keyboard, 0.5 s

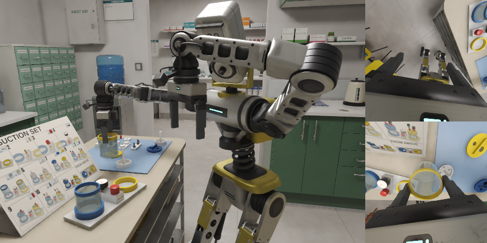R -322 339 1058, -1 100 0, -4 0 100, 80. L 8 188 651, 0 100 0, -53 0 84, 110. Base. Camera 520, 0 25 97, 100 1 0

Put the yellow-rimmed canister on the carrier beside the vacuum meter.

R> d67 f21 s95 x10
